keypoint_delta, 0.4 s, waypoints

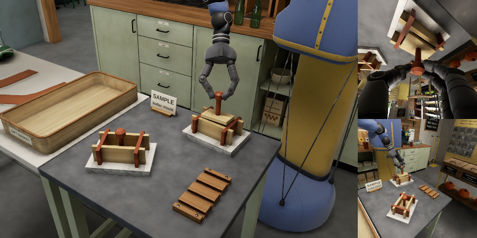R 146 513 969, -4 81 -58, 100 -2 -9, 23, tips 0 -24 176, 15 22 178, -15 20 177. Camera 1493, 1 54 84, 100 -1 0

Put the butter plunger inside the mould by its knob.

R500505499514504503484504506t500530486i500475491m500478491
